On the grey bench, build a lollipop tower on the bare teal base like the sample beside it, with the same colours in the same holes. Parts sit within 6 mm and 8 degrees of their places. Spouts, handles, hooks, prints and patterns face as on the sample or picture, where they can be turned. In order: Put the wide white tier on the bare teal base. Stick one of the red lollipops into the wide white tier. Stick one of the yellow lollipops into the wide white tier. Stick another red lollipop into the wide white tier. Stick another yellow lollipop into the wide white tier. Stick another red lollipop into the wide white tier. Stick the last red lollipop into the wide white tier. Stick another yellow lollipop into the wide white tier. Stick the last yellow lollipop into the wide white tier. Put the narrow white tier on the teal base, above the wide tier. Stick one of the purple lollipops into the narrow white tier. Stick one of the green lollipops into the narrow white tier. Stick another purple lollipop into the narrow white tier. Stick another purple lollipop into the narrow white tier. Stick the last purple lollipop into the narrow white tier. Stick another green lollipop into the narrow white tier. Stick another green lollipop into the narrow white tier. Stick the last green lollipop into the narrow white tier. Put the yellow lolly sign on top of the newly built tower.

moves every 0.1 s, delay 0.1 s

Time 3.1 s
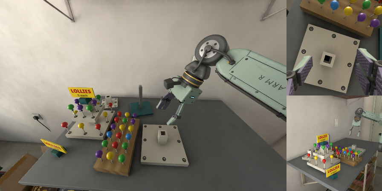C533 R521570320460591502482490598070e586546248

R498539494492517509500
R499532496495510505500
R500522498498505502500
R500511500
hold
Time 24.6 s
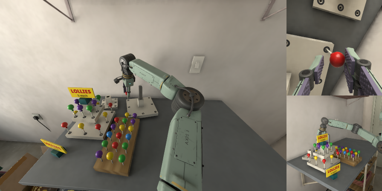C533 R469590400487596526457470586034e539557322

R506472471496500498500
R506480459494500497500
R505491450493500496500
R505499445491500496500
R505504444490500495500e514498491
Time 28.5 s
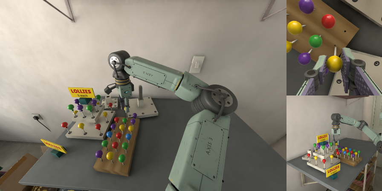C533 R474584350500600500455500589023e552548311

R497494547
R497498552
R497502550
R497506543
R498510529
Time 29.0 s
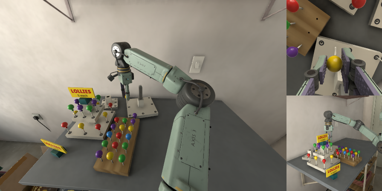C533 R473579371500600499455501589023e539548319

R499511516
R500507506
hold
R500501501
hold
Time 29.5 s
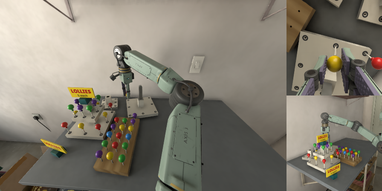C533 R472583380500600500455500589023e535550321

hold
hold
R501500500
R502500501
hold
hold
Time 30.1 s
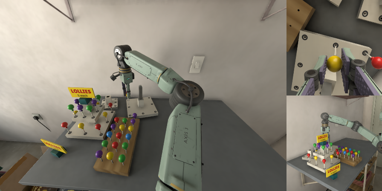C533 R473583380500600500455500589023e535550321

hold
R501507500
R501514500
R501517500
R500515500
R500513500
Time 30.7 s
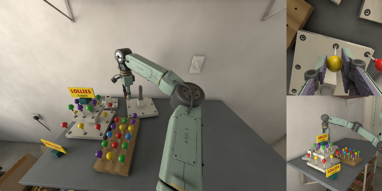C533 R473588380500600500455500589023e537552321

R499513500
R500509500
R500504500500500500511
R500501500
hold
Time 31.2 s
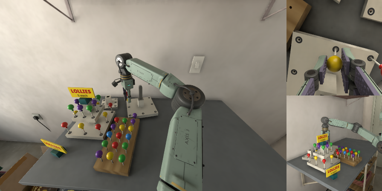C533 R473593380500600500455500589023e538554322

hold
hold
hold
hold
R500488500
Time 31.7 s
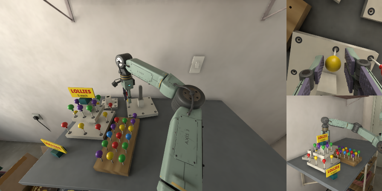C533 R473593380500600500455500589034e538555322

R500476499
R497468491
R495470482
R492473469
R489477458
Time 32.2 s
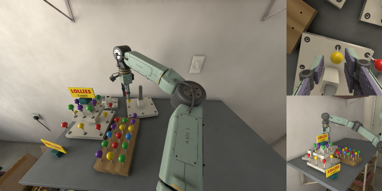C533 R472582377500600500455500589034e537549320

R486484450
R486491448
R486503448
R487513451
R490523460
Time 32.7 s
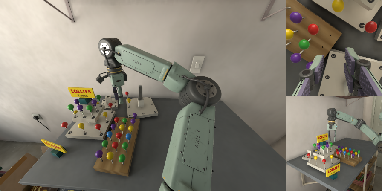C533 R466575353501600501455499589034e542543315

R493527471
R496525484
R498518493
R499509498
hold
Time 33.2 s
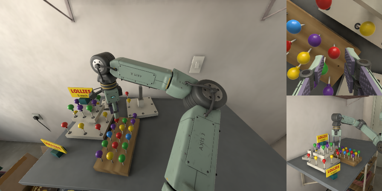C533 R462586340501600500455500589034e546546314

R500501500
hold
R500502500
R499509500
R499517500
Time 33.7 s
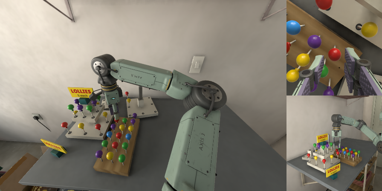C533 R462587340500600500455500589034e546547314

R500521500
R500519500
R500511500500500501500
R500504500
hold
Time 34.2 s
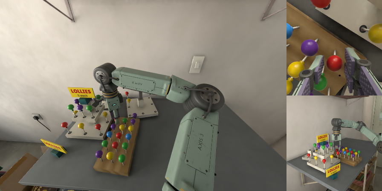C533 R462596339500600500455500589034e547550315

R500500500500500500485
hold
hold
hold
hold
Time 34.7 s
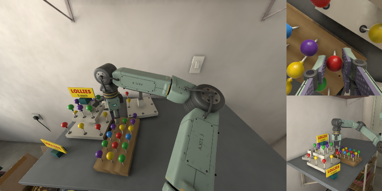C533 R462596339500600500455500589024e548551315

hold
R500500500500500500495
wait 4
R500489500
R500477500
R500468500
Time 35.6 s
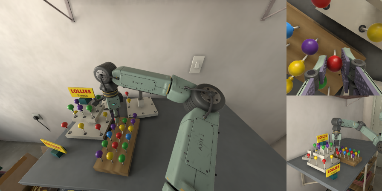C533 R462593340499600500455500589023e548550315

R501466501
R508472510500504500500
R515482521500508500500
R524491532500512500500
R527498537500514499500
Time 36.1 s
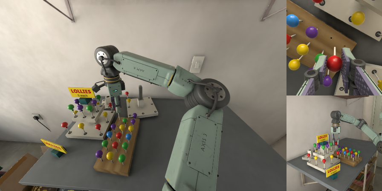C533 R466580345499600500462500592023e546544313

R526503534500513499500
R521506529501511500500
R514509519501507500500
R507510510
R502507503
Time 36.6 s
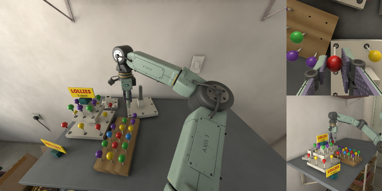C533 R477582359499600500479500598023e549546312

hold
hold
hold
R501499501
hold
R502499501
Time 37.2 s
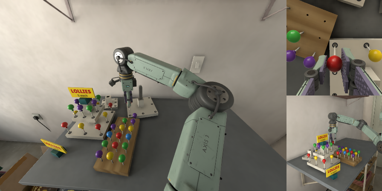C533 R477583360500600500479500598023e550547312

R501499500
hold
hold
R499508500
R499516499
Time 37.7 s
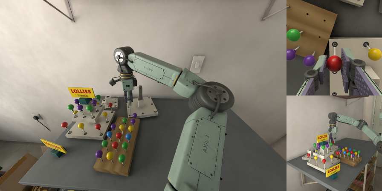C533 R477583360500600500479500598023e550547312

R499519499
R499515500
R500513500
R500513500
R500509500
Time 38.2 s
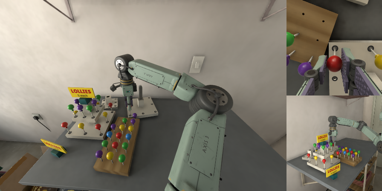C533 R477591360500600500479500598023e551550313

R500504500500500500511
R500501500
hold
hold
hold
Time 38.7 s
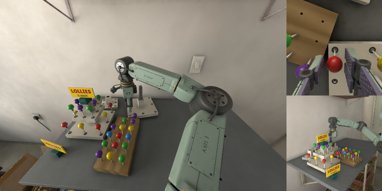C533 R477593360500600500479500598034e552551313

hold
hold
R500486500
R500473498500501500500
R498466487500502500500
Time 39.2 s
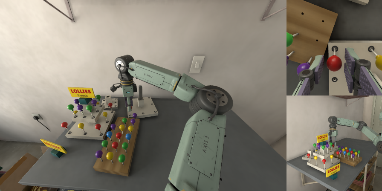C533 R477589360500600500479500598034e552550313

R496471474500503500500
R493481459500505500500
R492492448500506500500
R491500442499506500500
R491504440499507500500e510497490
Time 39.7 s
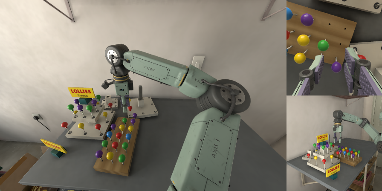C533 R474579342500600501487499599034e553542307

R490506440499507500500e508504496
R490507441499507500500e505500496
R491507441499507500500e501501499
R491506441499507500500e498502503
R491508447499506500500e496501505
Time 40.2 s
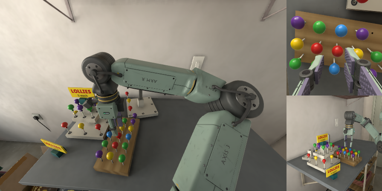C533 R470582311500600501499499600034e557541303

R492510453499505500500e492505511
R495511469499504500500e493509512
R497512483e497507508
R498508494
hold
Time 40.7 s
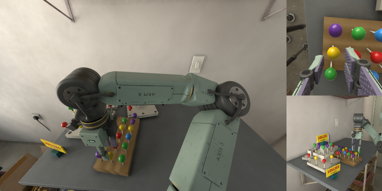C533 R467587294501600501506499600034e554543306

R500500500499500501500
R500500500
hold
hold
hold
R499509501
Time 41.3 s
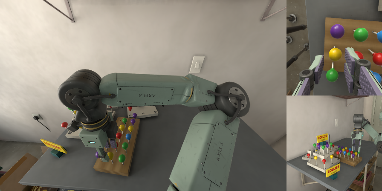C533 R467587294500600500506500600034e555544307

R498518501
R498521501
R499518501
R500511500
hold
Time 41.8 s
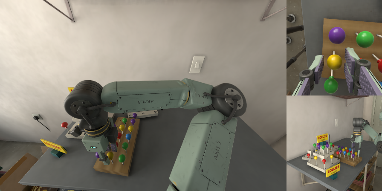C533 R466595295500600500506500600034e554546308

hold
R500500500500500500485
hold
hold
hold
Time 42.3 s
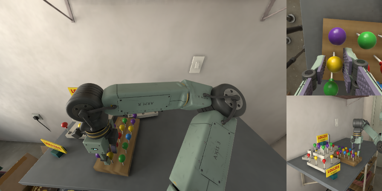C533 R466596294500600500506500600024e555546308

hold
hold
R500500500500500500495
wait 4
R500487500
R500473500
R501459501
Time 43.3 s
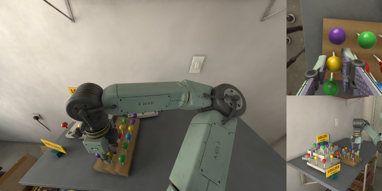C533 R466594294500600500506500600023e555545308

R502452504
R506450514
R510455524
R514461534
R517469541
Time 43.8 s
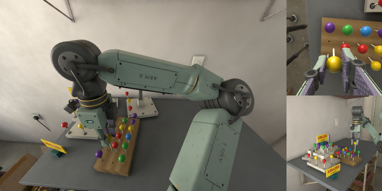C533 R468572300499600500506500600023e554540305

R519479546
R522485549
R523494551501500499500e505507500
R522501551e506503497
R522509551e506505498
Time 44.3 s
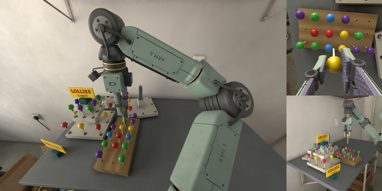C533 R478561322499600499506501600023e556543305

R521515550e506508501
R521521549e506503497
R520524548e505504498
R520527546e504511503
R519529544
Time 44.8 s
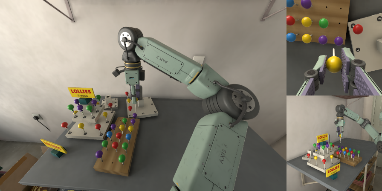C533 R488568347500600499506501600023e558545305

R516529538
R513527531
R509522520e502508503
R505517511e503502499
R502509503e502499498
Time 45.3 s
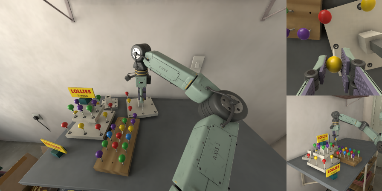C533 R496581364500600500506500600023e559552308

Re501500499
R500501500
hold
R500501500
R500507500
R500514500
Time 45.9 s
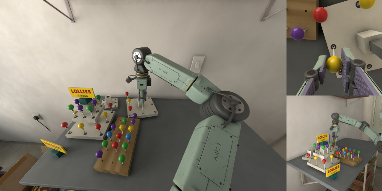C533 R496584365500600500506500600023e560552308

R501517500
R500515500
R500513500
R500512500
R500509500
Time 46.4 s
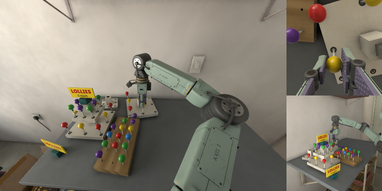C533 R496591365500600500506500600023e561556308

R500504500500500500511
hold
hold
hold
hold
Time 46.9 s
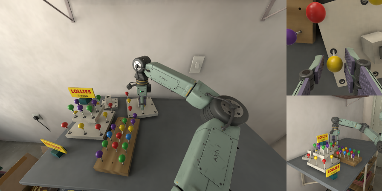C533 R496593365500600500506500600034e562557308

hold
hold
R500487500
R499473498
R495467489
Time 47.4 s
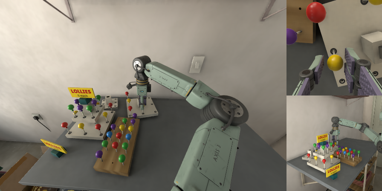C533 R496592365500600500506500600034e561556308

R489470476
R482480462
R477491452
R475500447
R474504446
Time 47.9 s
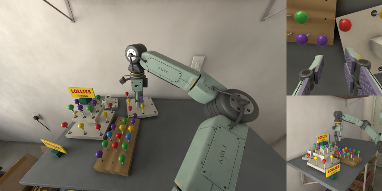C533 R490579351500600501506499600034e561548304

R474506445
R474506446
R474506446
R474507446
R477508450e491494504
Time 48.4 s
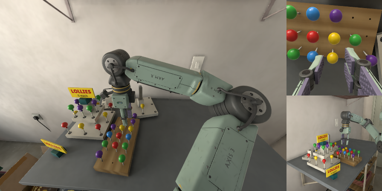C533 R477582324501600501506499600034e561544301

R480509458e489505514
R486512471e491510515
R492513485
R497509494
hold
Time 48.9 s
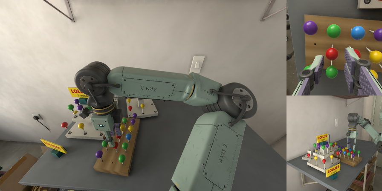C533 R468587306501600501506499600034e557544305

hold
hold
R500509499
R500517499
R501521499
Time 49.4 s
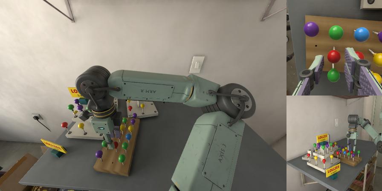C533 R468590305500600500506500600034e557544305

R501518500
R500512500
hold
hold
R500500499499500501485
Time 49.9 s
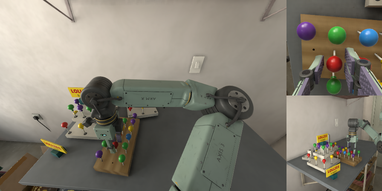C533 R468596305500600500506500600034e558547306

hold
R500500500500500500500
hold
hold
hold
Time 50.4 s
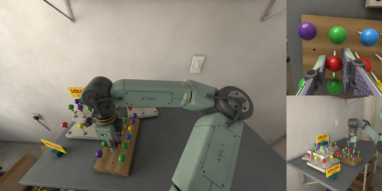C533 R468596305500600500506500600023e558547306

R500500500500500500495
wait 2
R500485500
R501469501
R502454502
R504448505
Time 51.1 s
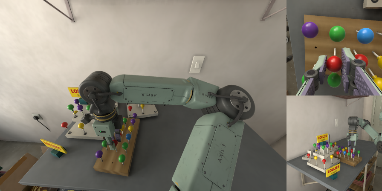C533 R468590305499600499506501600023e557545305

R512449516
R521457527
R529475538
R534489544
R536502547e516513493
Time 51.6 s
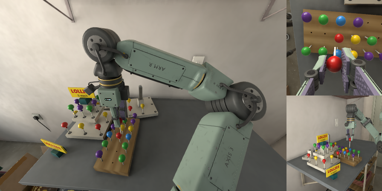C533 R476568315499600499506501600023e559542302

R537508548e517508489
R537512548e515508490
R537513547e512502488
R536514547e509503491
R536513546
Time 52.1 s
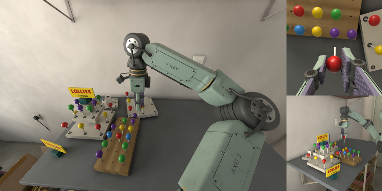C533 R494571339499600499506501600023e566547298

R537514547
R537515547e501501500
R533515542e499496499
R528514536
R519516525
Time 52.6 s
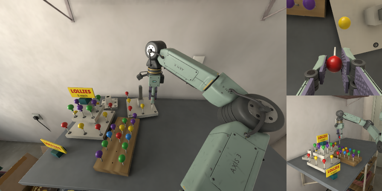C533 R512578361499600499506501600023e567548298

R510515514
R504510506
hold
hold
hold
